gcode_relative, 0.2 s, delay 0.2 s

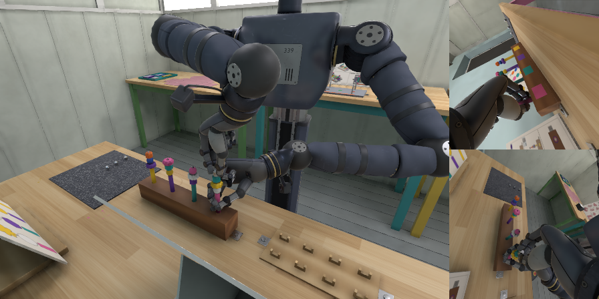R 525 -6 151, 4 4 -100, -54 -84 -6, 3, tips 13 37 124, 24 56 125, 6 55 125, -10 43 56, -22 42 51. L 533 -4 65, 96 -11 -26, 12 99 -1, 0, tips 14 -40 123, 25 -54 126, 5 -49 124, -10 -43 56, -22 -42 51. Base. Camera 885 204 407, -79 -41 -46, -45 89 -3

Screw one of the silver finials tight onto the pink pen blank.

T1 G91 G1 X1.3 Y-1.2 Z-0.3 A1.1 B1.0 C-22.7 S0.0
